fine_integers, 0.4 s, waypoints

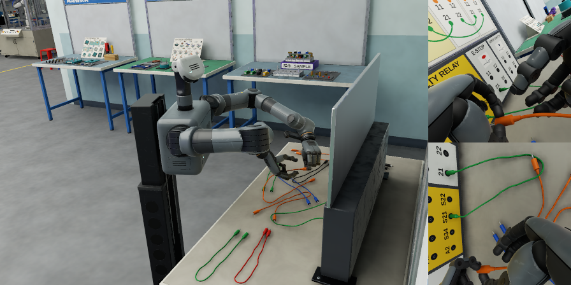R 496 32 161, 90 39 -17, 1 -42 -91, 36, tips 17 20 123, 26 73 125, 6 73 125, -13 40 67. L 558 42 138, 0 -37 -93, -32 88 -35, 0, tips 18 -33 108, 25 -56 108, 6 -45 64, -14 -43 56. Base. Camera 492 -1498 921, -20 90 -39, 98 19 -6
49623,3225,16091,-17499,7008,-11198,3627,1719,2041,12338,2593,7325,12467,560,7309,12459,-1308,3991,6651,55804,4230,13819,4955,-29880,5694,40,1758,-3338,10758,2472,-5550,10831,560,-4506,6377,-1355,-4274,5615,0,0,0

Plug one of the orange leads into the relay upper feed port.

50361,3389,15685,-17517,6982,-11153,3657,1711,2051,12339,2641,7375,12447,560,7373,12428,-1327,3989,6661,55821,4166,13858,4963,-29891,5678,0,1967,-4191,10401,2372,-4652,10233,560,-4514,6378,-1334,-4201,5684,10,0,-6
